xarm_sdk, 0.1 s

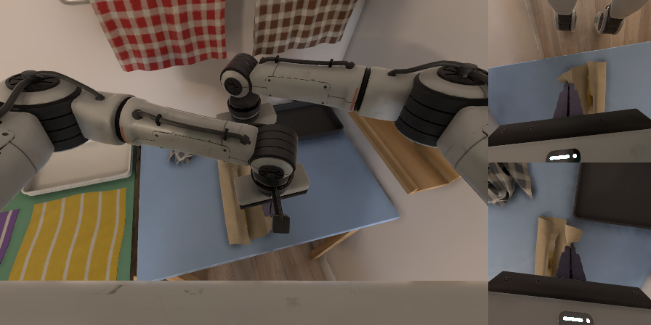R 491 -18 76, -2 -9 -100, 22 -97 9, 2. L 339 -59 77, 7 -7 -100, -22 97 -8, 2. Base. Head 0 56. Camera 141 0 573, 56 0 -83, 0 -100 0
right.set_servo_cartesian([491.2, -18.5, 76.2, 175.0, 2.3, 12.7])
right.set_gripper_position(12)
left.set_servo_cartesian([339.1, -58.9, 76.6, -175.4, 3.0, -166.9])
left.set_gripper_position(12)
base.move(0.0, 0.0, 0.0)
head.move(0.0, 55.9)

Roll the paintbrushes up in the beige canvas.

right.set_servo_cartesian([488.1, -8.4, 78.2, 174.4, 1.9, 12.6])
right.set_gripper_position(0)
left.set_servo_cartesian([336.1, -47.9, 79.6, -175.3, 3.0, -166.9])
left.set_gripper_position(0)
base.move(-0.1, 0.0, 0.0)
